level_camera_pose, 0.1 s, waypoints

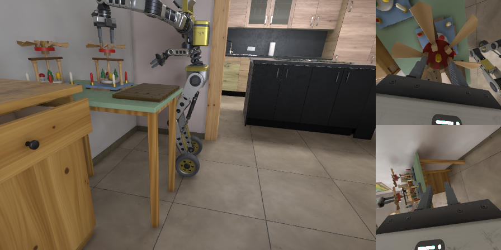R -305 161 1858, -66 51 -55, 17 82 55, 30. L -467 -14 1266, -3 100 1, 68 1 73, 56. Base. Camera 1032, 1 36 93, 100 -4 0
R424540715434551445517582555030 L383496566497600501568501573056 B500500500

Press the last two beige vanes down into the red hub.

R423540714434551445518582555030 L383503565500600500568500574055 B499500500
